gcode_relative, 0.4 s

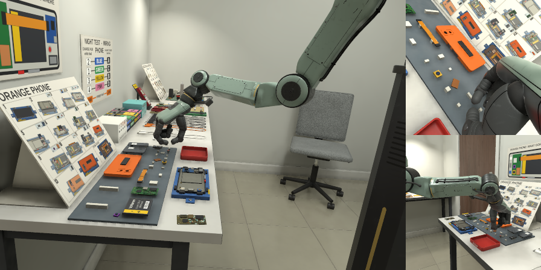R 528 350 46, 0 0 -100, 13 99 0, 1, tips 22 41 129, 25 71 131, 8 52 89, -13 48 80. Base. Camera -387 771 376, 82 -50 -27, -50 -86 8

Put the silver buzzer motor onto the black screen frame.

G91 G1 X21.9 Y-1.8 Z-2.0 A0.0 B-0.2 C16.3 S1.4
